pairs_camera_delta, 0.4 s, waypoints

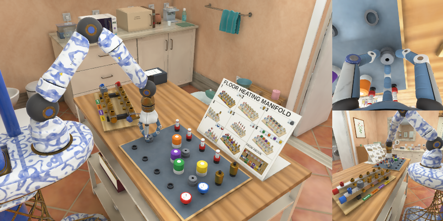R -82 120 1261, -1 85 53, 14 -53 84, 40, tips 0 -28 147, 25 15 147, -24 14 147. Base. Camera 801, 1 -85 -52

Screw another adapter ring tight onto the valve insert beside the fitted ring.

position x=+0 y=+0 z=+0 rotation rx=-0.4 ry=+0.0 rz=+0.1 grip=-15 thumb thumb_x=+0 thumb_y=+8 thumb_z=+0 index index_x=-6 index_y=-4 index_z=+0 middle middle_x=+8 middle_y=-4 middle_z=+0 | base forward=+0 left=+0 turn_left=+0.0
